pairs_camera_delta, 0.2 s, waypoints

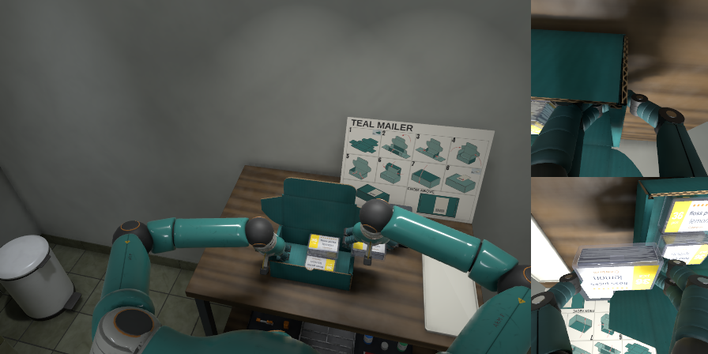R 275 181 1088, 16 42 90, -97 -11 22, 84, tips 0 -52 146, 12 49 146, -12 49 146. L 29 225 1203, 19 39 90, -96 -11 25, 4, tips 0 10 145, 12 -10 146, -12 -10 146. Base. Camera 1791, -6 -75 -65

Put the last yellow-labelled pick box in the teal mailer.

R: position x=-93 y=+4 z=+8 rotation rx=-0.5 ry=-2.2 rz=-1.8 grip=-15 thumb thumb_x=+0 thumb_y=+21 thumb_z=-2 index index_x=+0 index_y=-16 index_z=-1 middle middle_x=+0 middle_y=-19 middle_z=-1 | L: position x=-1 y=+0 z=+0 rotation rx=+0.0 ry=+0.0 rz=+0.0 grip=-4 thumb thumb_x=+0 thumb_y=-20 thumb_z=-10 index index_x=+0 index_y=+18 index_z=-8 middle middle_x=+0 middle_y=+14 middle_z=-7 | base forward=+0 left=+0 turn_left=+0.0
